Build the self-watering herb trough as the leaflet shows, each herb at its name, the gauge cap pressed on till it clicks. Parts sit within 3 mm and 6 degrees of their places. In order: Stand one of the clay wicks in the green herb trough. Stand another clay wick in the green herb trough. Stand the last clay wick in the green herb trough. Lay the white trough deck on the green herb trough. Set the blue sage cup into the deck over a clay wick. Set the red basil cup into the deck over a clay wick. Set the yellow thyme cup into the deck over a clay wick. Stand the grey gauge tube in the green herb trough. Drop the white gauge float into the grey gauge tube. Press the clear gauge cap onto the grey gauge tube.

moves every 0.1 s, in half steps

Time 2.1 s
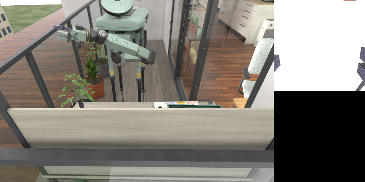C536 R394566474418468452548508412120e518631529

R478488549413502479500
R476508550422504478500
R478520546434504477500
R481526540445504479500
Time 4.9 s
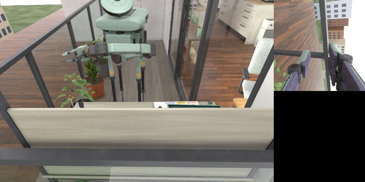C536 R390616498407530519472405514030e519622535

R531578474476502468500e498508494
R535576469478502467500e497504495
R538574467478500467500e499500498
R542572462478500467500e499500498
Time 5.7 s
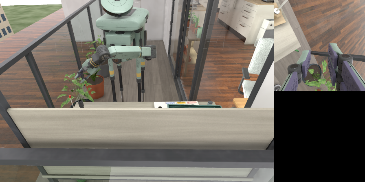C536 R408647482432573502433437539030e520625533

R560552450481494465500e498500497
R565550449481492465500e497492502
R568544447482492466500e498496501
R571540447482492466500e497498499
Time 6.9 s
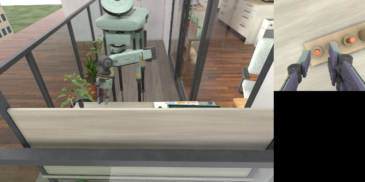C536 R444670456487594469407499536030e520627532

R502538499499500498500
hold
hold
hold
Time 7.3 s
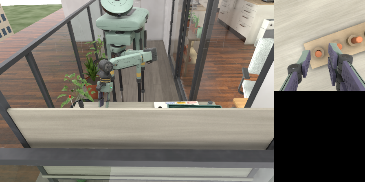C536 R444677455488594468407500536030e521629532

R502524499
R502548496
R501560494
R499550496
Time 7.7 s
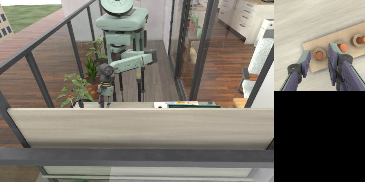C536 R444685455488594468407500536030e521633531

R499530498
hold
hold
R500498500500500500470
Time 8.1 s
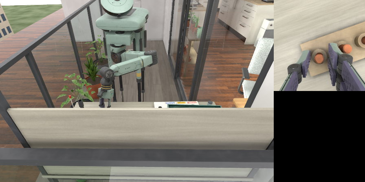C536 R444688455488594468407500536030e522634531

R500500500
R500500500
hold
hold
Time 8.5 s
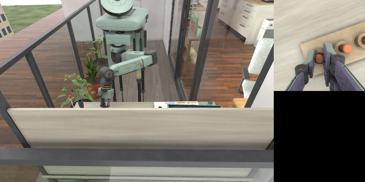C536 R444688455488594468407500536013e522634531

hold
hold
hold
hold
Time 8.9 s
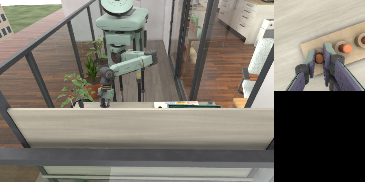C536 R444688455488594468407500536012e522634531

hold
R500470500
R500438500
R502410499500496500500
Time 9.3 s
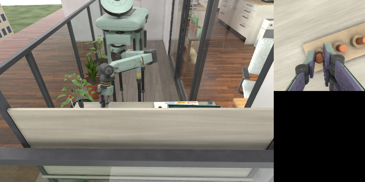C536 R444680455488594468407500535012e521632532

R499400496500492500500
R498396489500490500500e476472490
R496402483500490500500e472486480
R495418479500492500500e469484480
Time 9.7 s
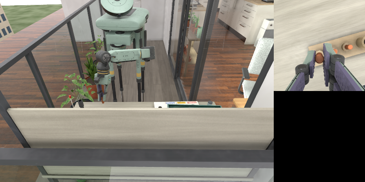C536 R444659452490594468404499529012e517625530

R495440479500494500500
R497466485
R501488494
hold
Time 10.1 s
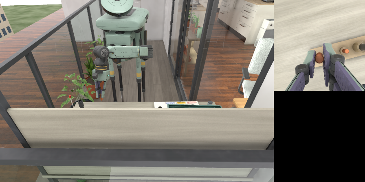C536 R444653450490594467404500527012e513622528

hold
B500500501
B503504508
B507510520
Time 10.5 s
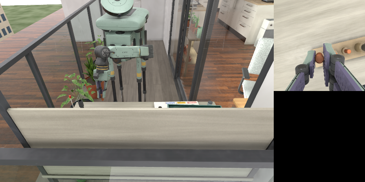C536 R447653449491594467403500526012e514622528

B512518535
B516525549
B520531560
B522535569
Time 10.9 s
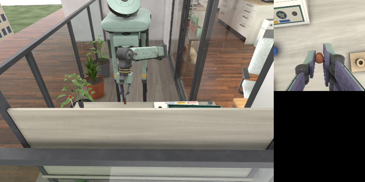C536 R486653439496594466401500511012e537622527

B523537572
R500500500 B523537572
B523536569
B520532563
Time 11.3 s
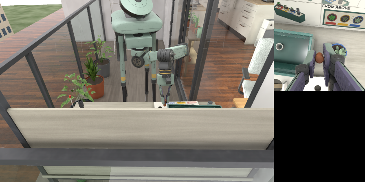C536 R536653435502594466400499493012e575622532

B517527552
B513520541
B509513527
B503505511
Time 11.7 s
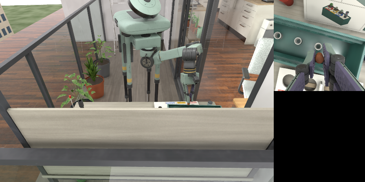C536 R571653437506594467402499480012e596622539

hold
hold
hold
hold
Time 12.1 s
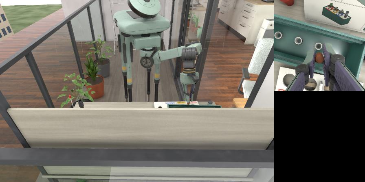C536 R570653437506594467402500480012e596622539

hold
hold
R500470500e496496493
R503436501e490496482
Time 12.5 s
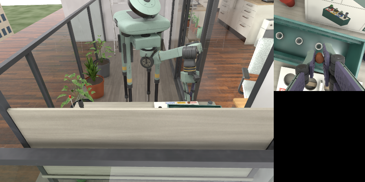C536 R570649437506594466402499480012e596622539

R508410502500498500500e481480479
R517402503e475464485
R532396505
R549408508499498498500
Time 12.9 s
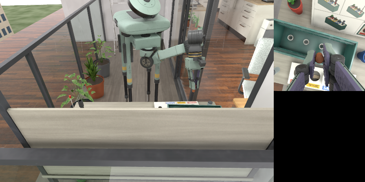C536 R575628438506594467402499479012e591616535

R573438511499496498500
R589476514
R599516515502496499500
R597546514
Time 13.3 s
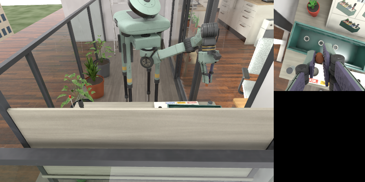C536 R593626441507594467403500477012e591614538

R587568511
R572578510500498500500
R546590503
R517598496499498498500
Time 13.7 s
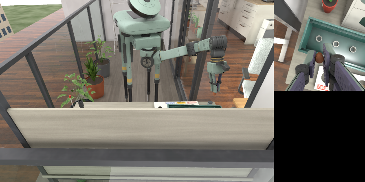C536 R606643443508594467403500476012e598623543

R478594488499498498500
R447586483500496500500
R425576478e507536486
R418568478
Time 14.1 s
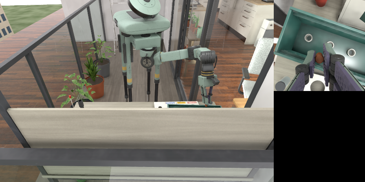C536 R595661439509594467403500474012e602632544

R414566476500498500500
R414562476
R412562477
R422558481501498502500
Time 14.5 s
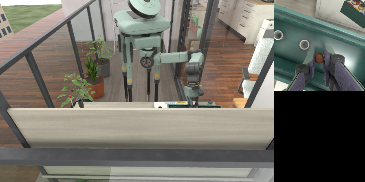C536 R577674434510594467404501473012e601636538

R448552487
R471544493
R490528500
hold
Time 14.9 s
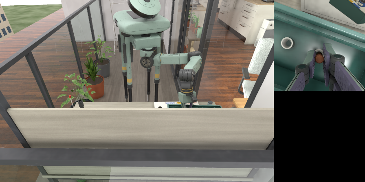C536 R571682433510594468404500472012e600639534

hold
hold
R502512499
R502524499
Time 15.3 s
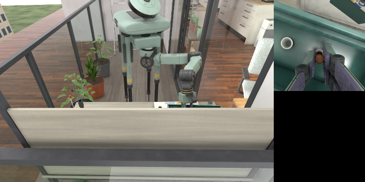C536 R571683432509594468404500472012e600640534

R502528499
R500522500
R500520500
R500518500
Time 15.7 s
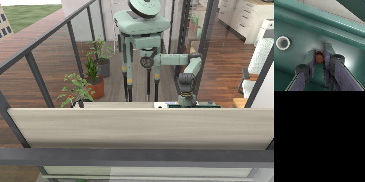C536 R572688432509594468404500472012e601642535

R500512500
hold
hold
hold
R500500500500500500511
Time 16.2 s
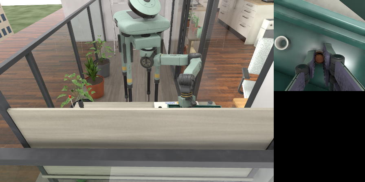C536 R572689432509594468404500472012e601643535

hold
hold
hold
hold
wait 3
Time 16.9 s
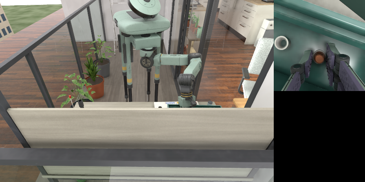C536 R572689432509594468404500472023e601643535

R500470500
R500436500500500500506
R496406501500502500500
R488394501500506500500
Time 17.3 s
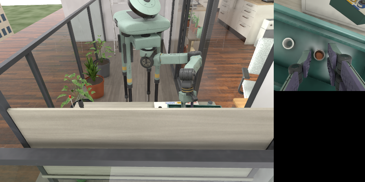C536 R572680432509594468404500472028e599637534

R465402505500510500500
R437422511500512500500
R409448516500514500500
R396474517500514500500
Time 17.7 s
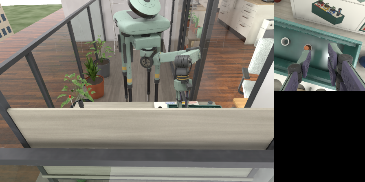C536 R559661434506594467402500481029e595628532

R394494518500514500500e481494469
R387502518500514500500e479496466
R389508517500514500500
R387510518500514500500
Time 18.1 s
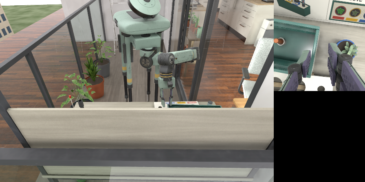C536 R536660438504594466400501490029e591626525

R388510520501514502500
R386510521501516502500
R390508519500516500500
R390508519500514500500
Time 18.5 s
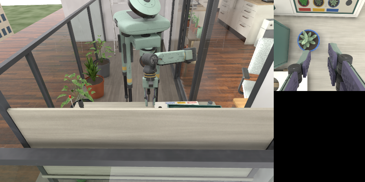C536 R513662442500594466400501501029e583624516

R390508519499514503500e451498449
R390508519499514503500e447522437
R387510518500514500500e441524434
R387510518500514500500e435508443
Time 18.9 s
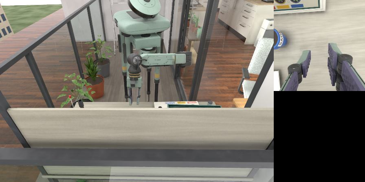C536 R490664446497594466401500511029e572626504

R385508520500516500500e429496452
R390506519498516501500
R391508518498514501500
R390508519499514503500
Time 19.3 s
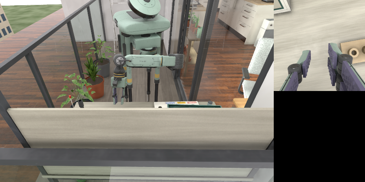C536 R466666450493594466402501522029e556624495

R388510520501514502500
R390512519500514500500
R396520517498514501500
R401528518498514501500
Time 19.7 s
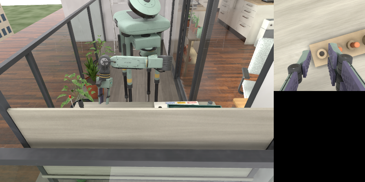C536 R443669454490594467405501531029e538623488

R434542513498510501500
R467546505498506501500
R489532502
R498514501
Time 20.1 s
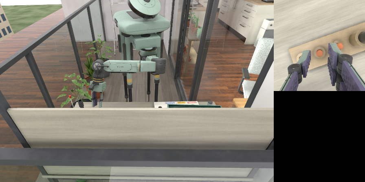C536 R433677456488594467407501536029e530627486

R500502500501500502500
hold
R501502497
R501522497
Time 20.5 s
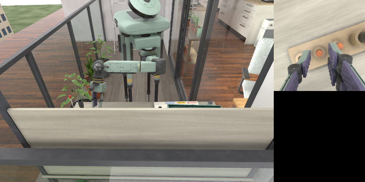C536 R433677456487594468407500536029e531627485

R498546494
R498556494e498530489
R498550494e500530490
R499530498
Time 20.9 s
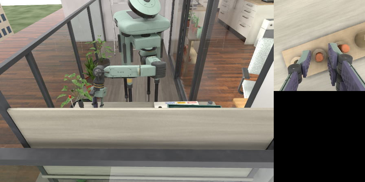C536 R433687455488594468407500536029e530632484

R500512500
hold
R500498500500500500470
R500500500
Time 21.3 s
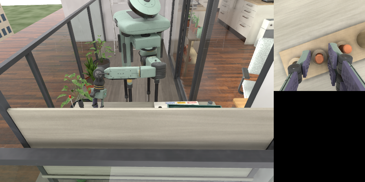C536 R433688455487594468407500536029e531633483

hold
hold
hold
hold
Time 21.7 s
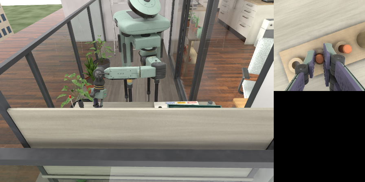C536 R433688455487594468407500536013e531633483

hold
hold
hold
hold
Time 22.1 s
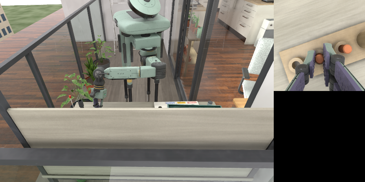C536 R433688455487594468407500536012e531633483

R500470500
R502436499
R503406501500496500500
R506396501500492500500e490458514
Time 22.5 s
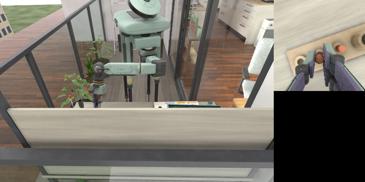C536 R433677455488594468406500535012e530628485

R511390502500490500500e488476508
R518392502499490498500e491478508
R530392501500490500500
R541396504500488500500
